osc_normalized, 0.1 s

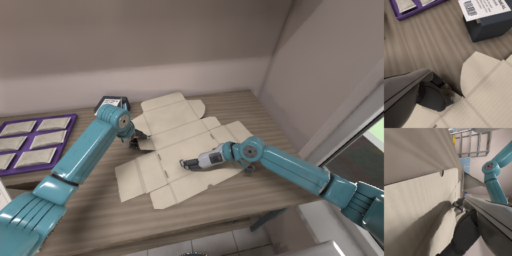R 479 -110 10, 68 22 -70, -29 96 3, 96, tips 15 -25 116, 22 119 116, 4 119 118. L 590 90 30, 30 -66 -69, 2 -72 69, 0, tips 16 -44 123, 21 -56 125, 4 -56 123. Base. Head -11 48. Camera 146 -15 556, 66 -13 -74, -20 -98 0

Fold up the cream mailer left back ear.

[0.000, 0.000, 0.000, 0.000, 0.000, 0.000, -1.00, 0.000, 0.000, 0.000, 0.000, 0.000, 0.000, 0.000, 0.000, 0.000, -0.022, -0.003, 0.018, 0.022, -0.111, -0.029, 1.00, 0.000, 0.000, 0.000, 0.000, 0.000, 0.000, 0.000, 0.000, 0.000, 0.000, 0.000, 0.000, 0.000, 0.000]
